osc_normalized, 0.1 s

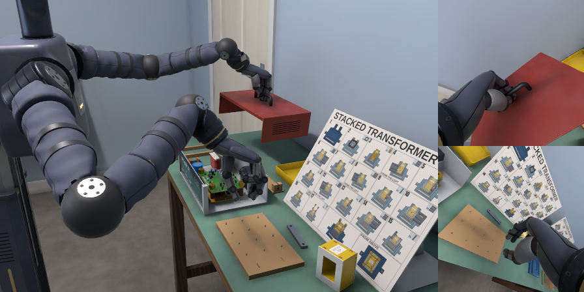R 480 -329 971, 0 -30 -96, 100 0 0, 21, tips 15 29 125, 23 64 126, 6 65 125, -10 40 66, -21 39 60. L 721 220 1037, 14 1 -99, -98 -11 -14, 0, tips 15 -49 122, 21 -55 125, 5 -45 123, -12 -46 120, -27 -57 109. Base. Camera 244 -1077 1397, 22 90 -37, 97 -24 -2

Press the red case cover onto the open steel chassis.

[0.000, 0.000, 0.000, 0.000, 0.000, 0.000, 0.56, 0.000, 0.000, 0.000, 0.000, 0.000, 0.000, 0.000, 0.000, 0.000, 0.000, 0.000, 0.000, 0.000, 0.000, 0.000, -0.105, -0.101, 0.002, -0.004, 0.004, -0.007, 1.00, 0.000, 0.000, 0.000, 0.000, 0.000, 0.000, 0.000, 0.000, 0.000, 0.000, 0.000, 0.000, 0.000, 0.000, 0.000, 0.000, 0.000, 0.000]
